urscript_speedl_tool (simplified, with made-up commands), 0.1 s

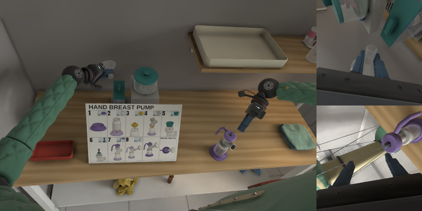R 462 761 535, -46 66 -60, 35 75 56, 76. L -143 757 803, 60 45 66, -59 81 -1, 22. Base. Camera 1014, 10 77 63, 99 -12 0

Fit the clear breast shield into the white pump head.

right: speedl(in_tool([0.026, 0.014, 0.024, -0.85, -0.05, 0.96]), a=5)
right: rq_move(80)
left: speedl(in_tool([0.057, -0.227, 0.014, 0.01, -0.11, 0.66]), a=5)
left: rq_move(255)
set_base([0.000, 0.000, 0.00])
